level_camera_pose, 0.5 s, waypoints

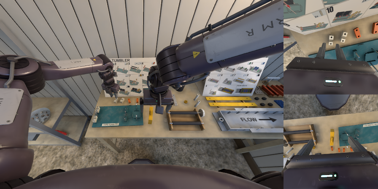R 63 399 236, 0 100 0, -100 0 0, 110. L -208 553 445, 0 100 -1, 95 0 -31, 30. Base. Head 0 50. Camera 625, 0 77 64, 100 0 0
R516600309500600500400500500110 L448638361500600499595500469030 B500500500 E500500

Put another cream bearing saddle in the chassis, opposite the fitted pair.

R515600309 L448652362500600499595500469030
